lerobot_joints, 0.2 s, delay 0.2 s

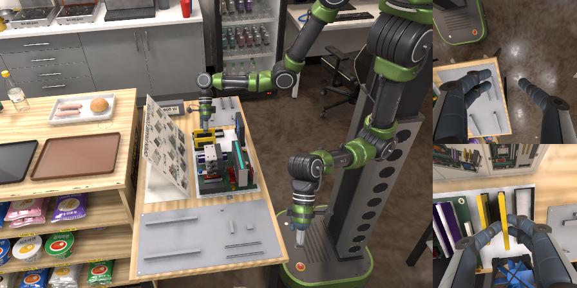R joints 13 16 75 37 -94 76, 570 -274 93, 9 -6 -99, 0 -100 6, 3, tips 0 -11 145, 12 9 147, -12 10 146. L joints 27 -15 125 -29 -82 -135, 343 415 193, 0 0 -100, 24 97 0, 46, tips 0 32 145, 12 -31 146, -12 -31 147. Torso joints 767. Base. Camera 614 963 1068, -6 -75 -65, -99 11 -4
{"right_j1.pos": 13.2, "right_j2.pos": 15.8, "right_j3.pos": 74.5, "right_j4.pos": 36.5, "right_j5.pos": -94.0, "right_j6.pos": 75.9, "right_grip.pos": 3, "right_thumb_x.pos": 0.0, "right_thumb_y.pos": -10.9, "right_thumb_z.pos": 145.1, "right_index_x.pos": 11.5, "right_index_y.pos": 9.5, "right_index_z.pos": 147.0, "right_middle_x.pos": -11.5, "right_middle_y.pos": 9.8, "right_middle_z.pos": 146.2, "left_j1.pos": 27.3, "left_j2.pos": -14.9, "left_j3.pos": 125.1, "left_j4.pos": -29.1, "left_j5.pos": -82.1, "left_j6.pos": -134.5, "left_grip.pos": 36, "left_thumb_x.pos": 0.0, "left_thumb_y.pos": 31.9, "left_thumb_z.pos": 145.4, "left_index_x.pos": 11.5, "left_index_y.pos": -31.0, "left_index_z.pos": 146.5, "left_middle_x.pos": -11.5, "left_middle_y.pos": -30.5, "left_middle_z.pos": 146.6, "t1.pos": 767.3, "forward.pos": 0.0, "left.pos": 0.0, "turn_left.pos": 0.0}

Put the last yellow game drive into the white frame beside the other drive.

{"right_j1.pos": 13.0, "right_j2.pos": 15.8, "right_j3.pos": 74.0, "right_j4.pos": 36.0, "right_j5.pos": -94.1, "right_j6.pos": 76.0, "right_grip.pos": 0, "right_thumb_x.pos": 0.0, "right_thumb_y.pos": 6.2, "right_thumb_z.pos": 136.7, "right_index_x.pos": 11.5, "right_index_y.pos": -4.8, "right_index_z.pos": 141.0, "right_middle_x.pos": -11.5, "right_middle_y.pos": -2.1, "right_middle_z.pos": 141.2, "left_j1.pos": 27.3, "left_j2.pos": -14.9, "left_j3.pos": 125.1, "left_j4.pos": -29.0, "left_j5.pos": -82.1, "left_j6.pos": -134.5, "left_grip.pos": 36, "left_thumb_x.pos": 0.0, "left_thumb_y.pos": 31.4, "left_thumb_z.pos": 145.5, "left_index_x.pos": 11.5, "left_index_y.pos": -30.5, "left_index_z.pos": 146.5, "left_middle_x.pos": -11.5, "left_middle_y.pos": -30.4, "left_middle_z.pos": 146.6, "t1.pos": 767.3, "forward.pos": 0.0, "left.pos": 0.1, "turn_left.pos": 0.0}
